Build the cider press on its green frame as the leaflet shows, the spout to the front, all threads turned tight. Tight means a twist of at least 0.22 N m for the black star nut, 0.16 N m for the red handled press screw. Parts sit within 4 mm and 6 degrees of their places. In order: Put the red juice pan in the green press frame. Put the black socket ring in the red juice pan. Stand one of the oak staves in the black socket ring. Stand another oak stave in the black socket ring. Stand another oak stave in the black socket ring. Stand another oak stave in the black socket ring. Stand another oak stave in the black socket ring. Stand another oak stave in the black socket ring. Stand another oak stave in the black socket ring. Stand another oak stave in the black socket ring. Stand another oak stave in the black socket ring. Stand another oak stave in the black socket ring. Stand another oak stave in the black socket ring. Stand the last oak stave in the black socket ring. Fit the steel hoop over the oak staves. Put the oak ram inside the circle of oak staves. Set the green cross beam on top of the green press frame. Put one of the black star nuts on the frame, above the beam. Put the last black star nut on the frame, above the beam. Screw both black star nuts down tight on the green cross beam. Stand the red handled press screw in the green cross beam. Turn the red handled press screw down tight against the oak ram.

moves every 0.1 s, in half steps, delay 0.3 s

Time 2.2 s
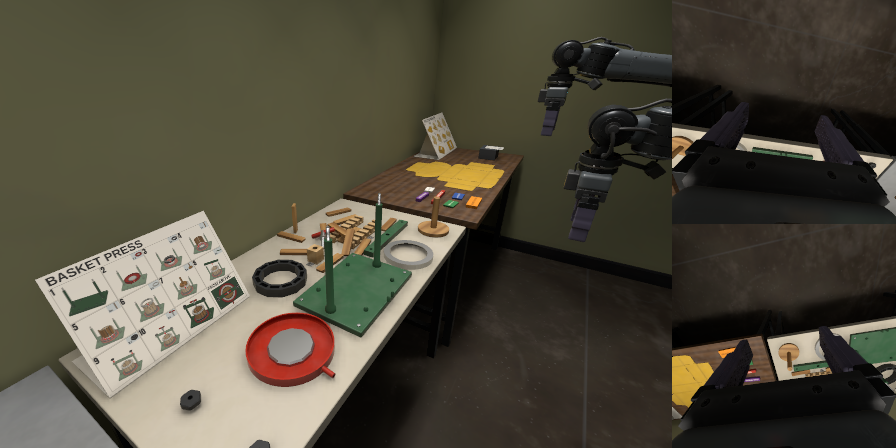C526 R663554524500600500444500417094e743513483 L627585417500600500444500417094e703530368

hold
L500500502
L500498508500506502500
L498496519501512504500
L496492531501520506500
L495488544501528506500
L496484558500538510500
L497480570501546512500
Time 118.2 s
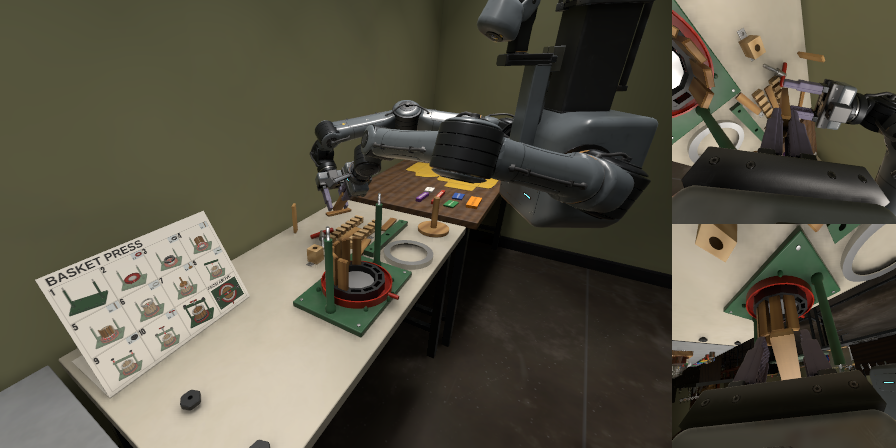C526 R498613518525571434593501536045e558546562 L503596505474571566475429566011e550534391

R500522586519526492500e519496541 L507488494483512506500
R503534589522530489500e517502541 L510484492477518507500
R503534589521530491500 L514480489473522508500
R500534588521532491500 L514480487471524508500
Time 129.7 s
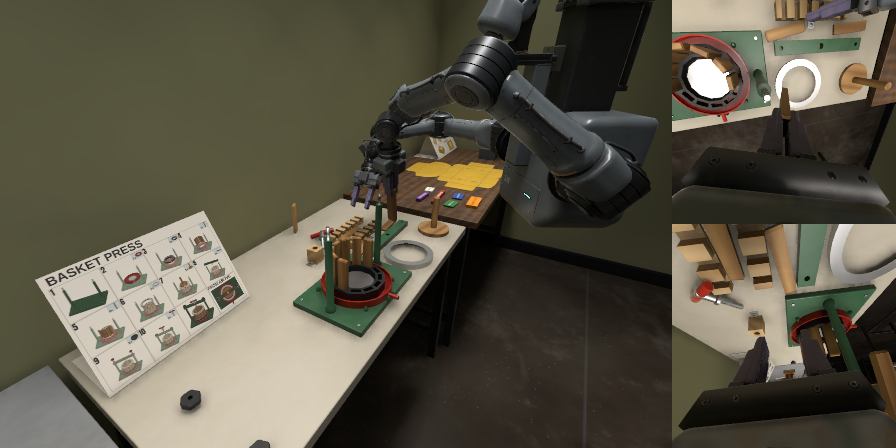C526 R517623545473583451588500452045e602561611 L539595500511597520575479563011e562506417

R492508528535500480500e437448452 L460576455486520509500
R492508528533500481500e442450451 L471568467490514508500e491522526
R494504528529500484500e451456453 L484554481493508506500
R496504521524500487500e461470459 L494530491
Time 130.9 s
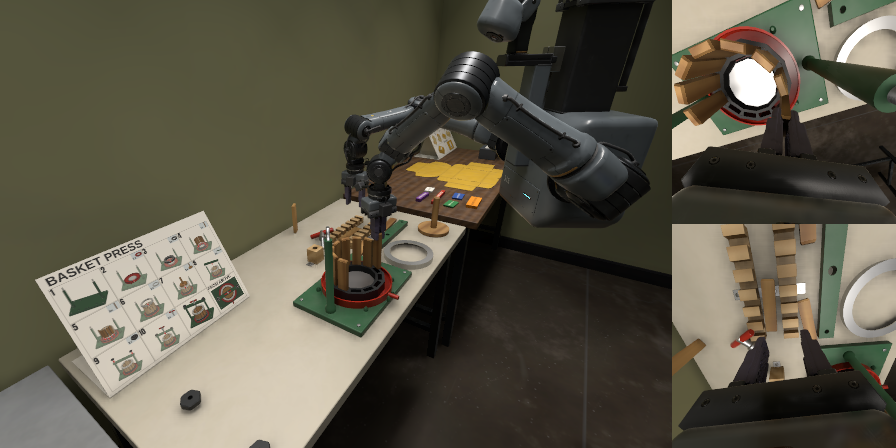C526 R514626558500600500588500452045e577544592 L528623483500600500590500544011e559512425

L500530502
L498528500e484526499
L500532500e478534494
L500530500
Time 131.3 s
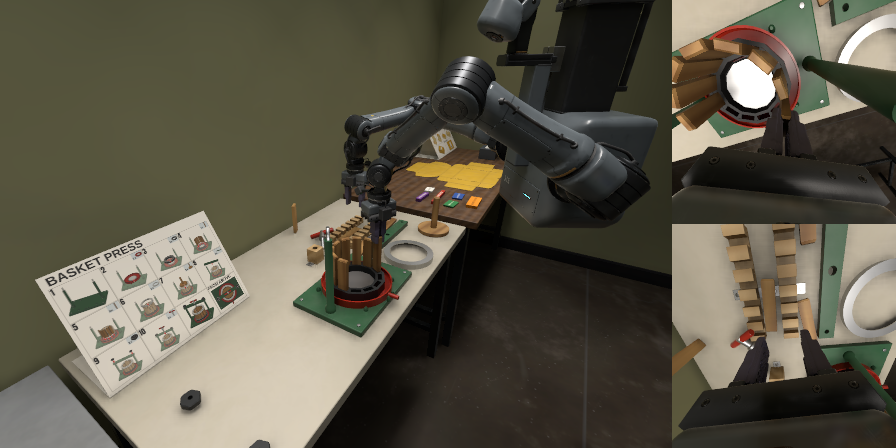C526 R514626558499600500588500452045e577544592 L528627483500600500590500544011e558514425

L500518500
L500506500
hold
hold
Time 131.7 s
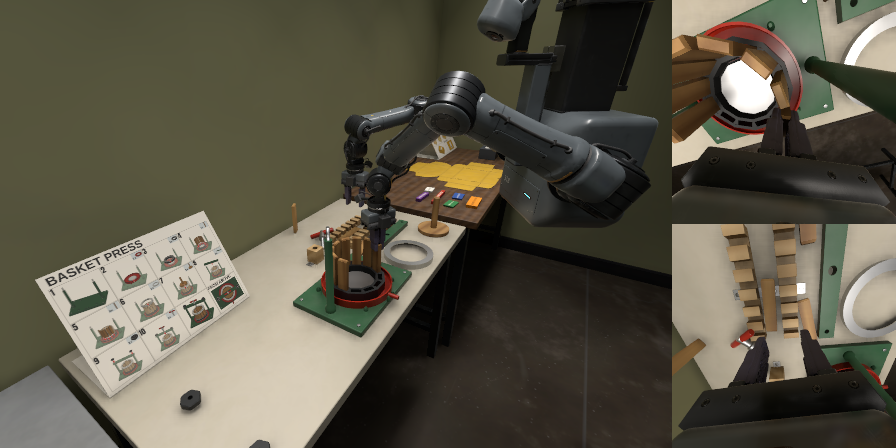C526 R514626558499600499588500452045e577544592 L528633483500600500590500544011e554520425

R515508513500500500493e513496512 L500502500500500500513
R533516528e530488526 L500500500
R548522541e545492539 L502488500
R558528551e555504548 L502474500
R565532556 L500466500
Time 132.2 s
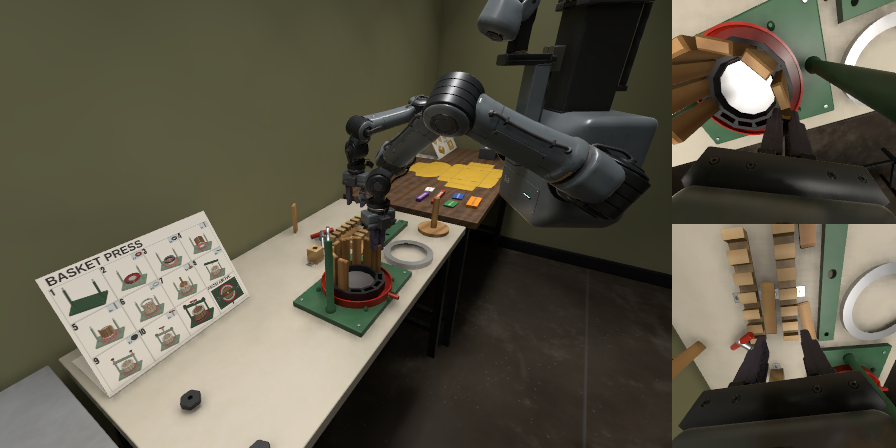C526 R515627559500600500588500452045e578544593 L527633483501600500590499544011e554520425

R565534556500502500500 L500468500
R565534558 L500480500
R567534557
R567534557
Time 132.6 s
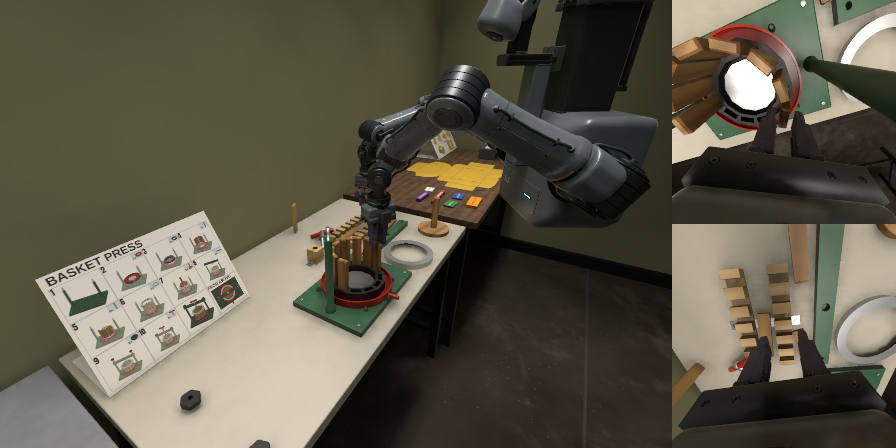C526 R529634571499600499587500452038e590545603 L527627483500600500590500544024e556517424

R565534558
R565532558500502500500
R563534554
R543542538
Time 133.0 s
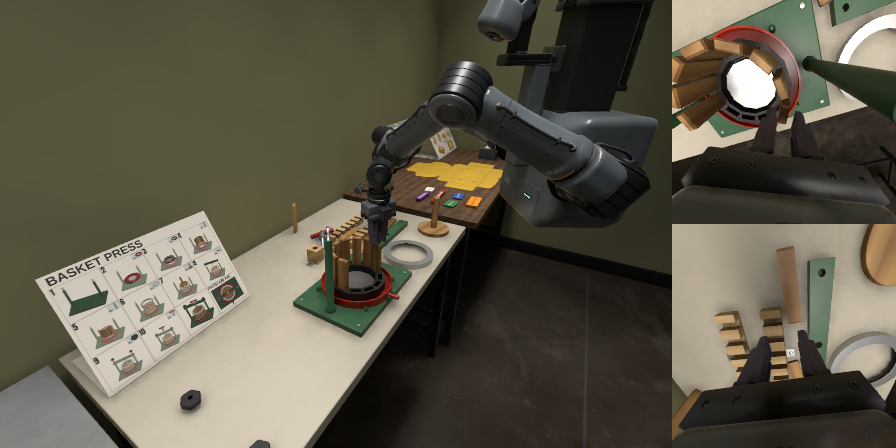C526 R543642584499600499587500451038e605550612 L528626483500600500590500544024e556516424

R522544518
R508528507
hold
hold
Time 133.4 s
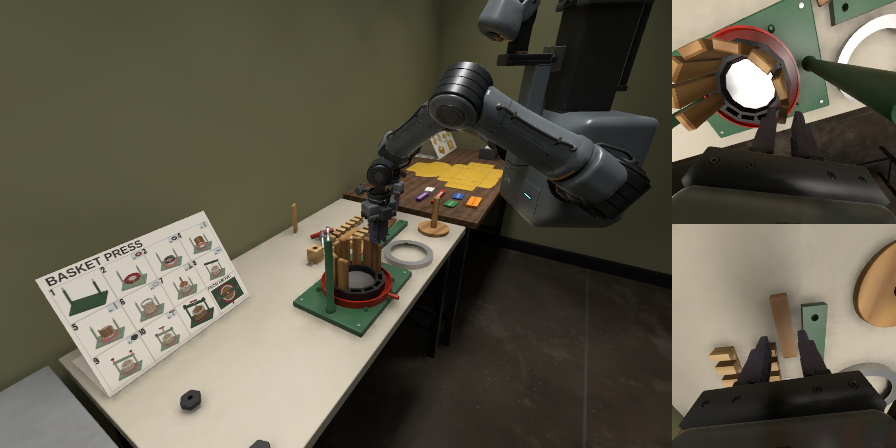C526 R555650594499600499587500450038e619556617 L528626483501600500590499544024e556516424

hold
hold
hold
R498500498
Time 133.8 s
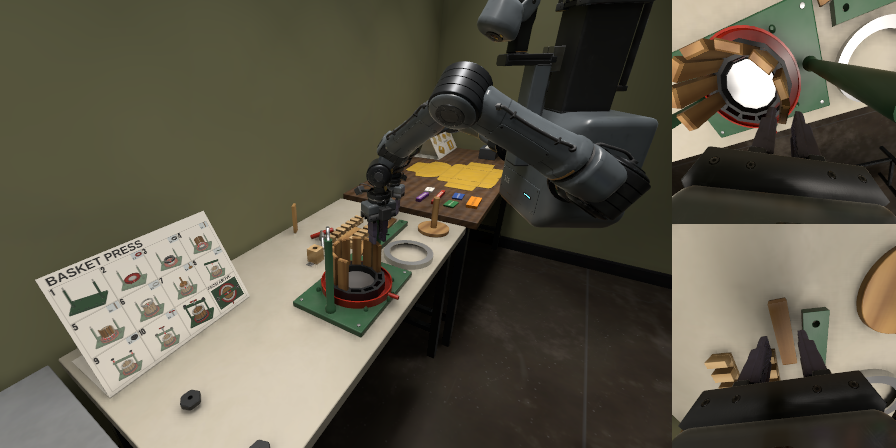C526 R555652594499600499587500450038e620557617 L528626483500600500590500544024e556516424

hold
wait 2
R498528502500500498500
R498554502502500498500
R498562502
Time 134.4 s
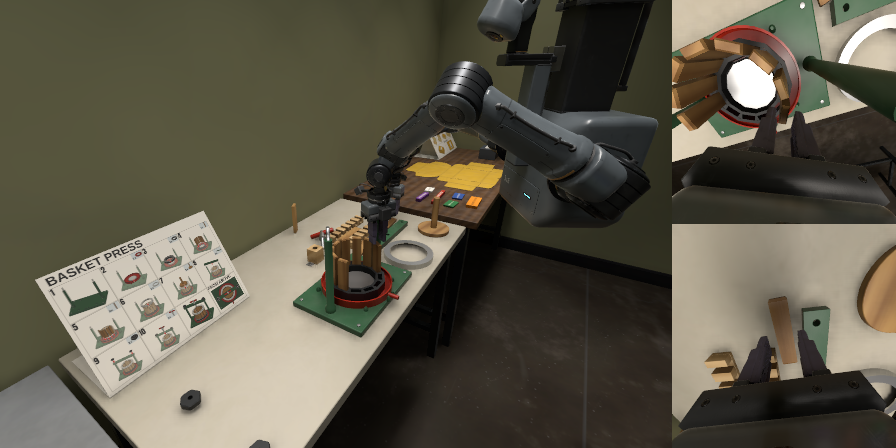C526 R555652594499600500587500450038e619557617 L528626483500600500590500544024e556516424

R500556500
R502534500
hold
hold
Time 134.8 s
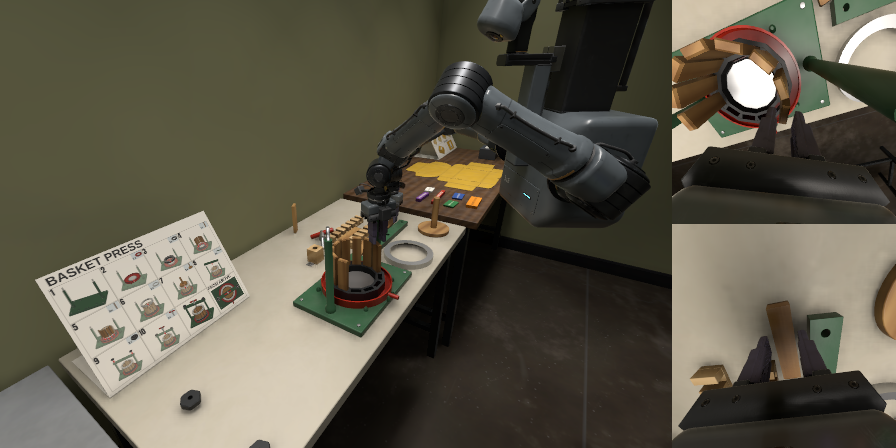C526 R554663594501600500587500450038e615558616 L527626483500600500590500544024e556516424

R500500502500500500461
hold
R500500500
hold
hold
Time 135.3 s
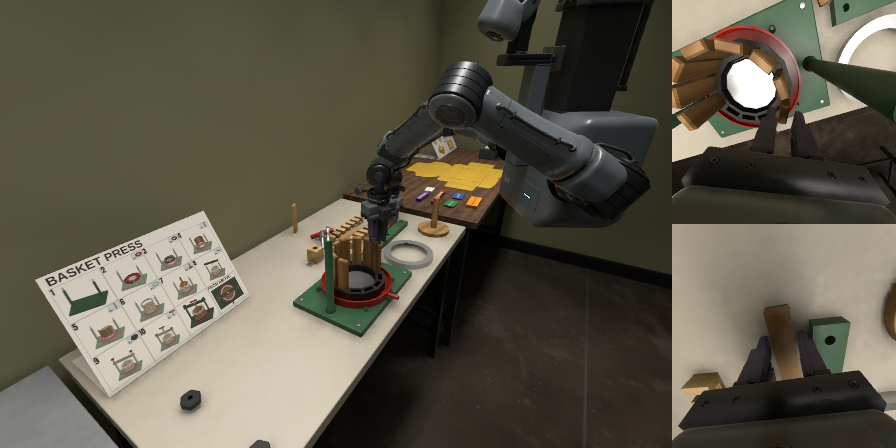C526 R555666594500600500587500450038e614559616 L528626483500600500590500544024e556516424

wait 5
R500500502
hold
hold
hold
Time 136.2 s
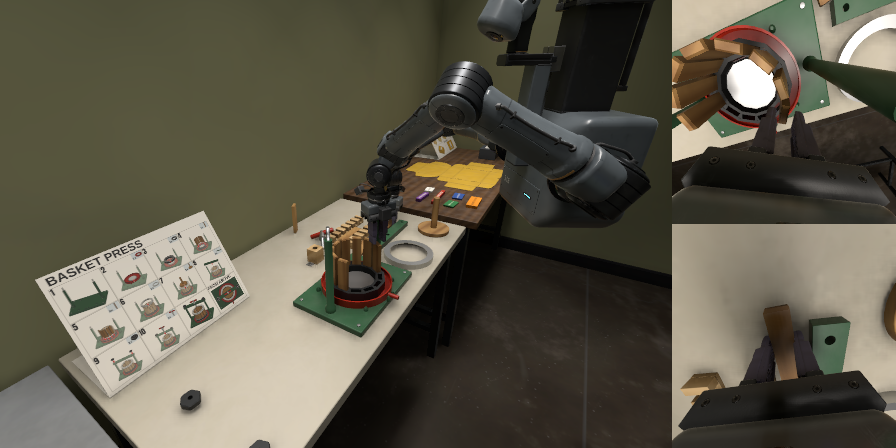C526 R555666594500600500587500450028e614559616 L528626483500600500590500544024e556516424

R502468498 L502482502502492502506
R500436492498498498500 L502464502504484501500
R498424464489492496500 L502446502507474503500
R498426435480484494500 L505434503509468502500
R496428415476480491500 L506426501511466502500
